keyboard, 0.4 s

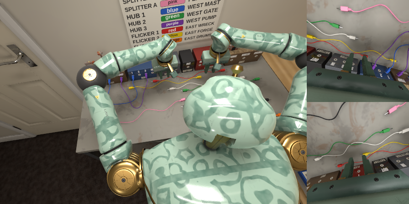R 231 589 519, 0 100 9, -100 0 -3, 26. L 1 587 502, -3 99 17, -98 1 -20, 26. Base. Camera 692, -8 86 51, 100 9 0

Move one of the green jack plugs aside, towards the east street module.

R> d71 f2 s3 i1 e14 L> d13 f3 s5 q14
